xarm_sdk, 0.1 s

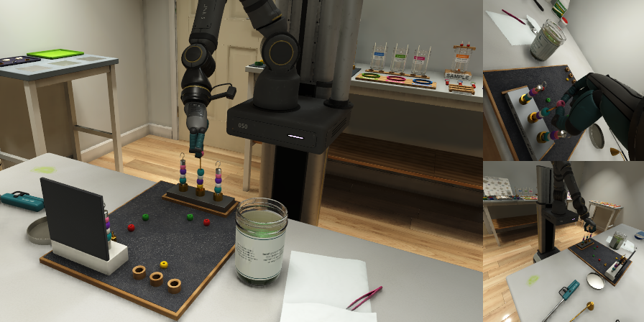R 459 -5 865, 5 3 -100, 89 45 5, 3, tips 14 27 90, 15 48 92, 6 36 58. Base. Camera 1122 429 1201, -82 -41 -40, -46 89 4
arm.set_servo_cartesian([459.0, -5.1, 864.7, 176.9, -0.2, 116.8])
arm.set_gripper_position(29)
arm.move_thumb(14.2, 26.9, 89.9)
arm.move_index(15.3, 48.3, 91.8)
arm.move_middle(5.6, 36.3, 57.7)
base.move(0.0, 0.0, 0.0)

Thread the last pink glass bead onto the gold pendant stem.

arm.set_servo_cartesian([459.0, -5.1, 859.5, 176.9, -0.2, 116.8])
arm.set_gripper_position(0)
arm.move_thumb(14.4, 29.5, 89.0)
arm.move_index(15.2, 45.7, 90.6)
arm.move_middle(5.6, 36.4, 57.6)
